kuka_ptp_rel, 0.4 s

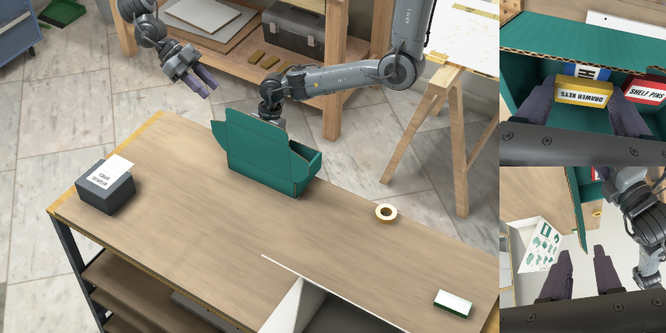R joints 35 63 -66 108 -43 19 31, 366 -146 303, -4 82 -57, -100 -4 2, 30. L joints 14 10 -84 79 15 -68 72, 289 -42 55, 34 1 -94, -4 100 0, 69. Torso joints 756. Base. Camera 1332 778 1380, -53 -45 -72, -59 80 -6

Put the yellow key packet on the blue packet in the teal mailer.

L: PTP_REL {A1 0.05, A2 -0.04, A3 -0.10, A4 -0.06, A5 0.06, A6 -0.05, A7 0.02}
L: GRIP(81.6)
